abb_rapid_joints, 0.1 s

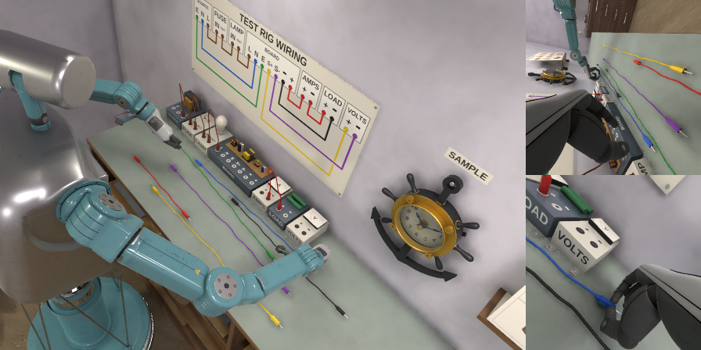R joints 52 56 -53 59 78 -35 -11, 593 -496 6, 7 0 -100, 100 6 7, 1, tips 18 34 106, 19 56 108, 6 43 65. L joints 53 47 -57 124 53 -57 -34, 473 101 135, 56 0 -83, -1 100 0, 16, tips 15 -25 124, 16 -69 125, 6 -43 74. Torso joints 296. Base. Camera -82 -793 1136, 52 44 -73, 74 -65 13
T_ROB_R: MoveAbsJ [51.8,56.0,-52.6,58.9,78.3,-35.1,-11.1], vmax, fine, tool0;
T_ROB_R: g_MoveTo 0.8;
T_ROB_R: Set_thumb [17.5,34.0,106.2];
T_ROB_R: Set_index [19.0,56.0,108.0];
T_ROB_R: Set_middle [6.4,43.5,64.9];
T_ROB_L: MoveAbsJ [53.4,46.5,-56.8,124.1,53.4,-56.6,-33.6], vmax, fine, tool0;
T_ROB_L: g_MoveTo 16.0;
T_ROB_L: Set_thumb [14.6,-24.9,124.3];
T_ROB_L: Set_index [15.7,-68.6,125.0];
T_ROB_L: Set_middle [6.4,-43.1,73.9];
Set_torso [296.4];
Set_base [0.0,0.0,0.0];

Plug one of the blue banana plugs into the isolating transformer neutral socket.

T_ROB_R: MoveAbsJ [52.5,57.9,-52.9,63.1,75.7,-37.2,-5.8], vmax, fine, tool0;
T_ROB_R: g_MoveTo 0.0;
T_ROB_R: Set_thumb [17.5,37.9,104.3];
T_ROB_R: Set_index [19.2,52.7,106.3];
T_ROB_R: Set_middle [6.4,44.4,64.1];
T_ROB_L: Set_thumb [14.8,-25.0,124.3];
T_ROB_L: Set_index [15.6,-68.4,124.8];
T_ROB_L: Set_middle [6.4,-43.2,73.5];
Set_base [-0.1,0.0,0.0];
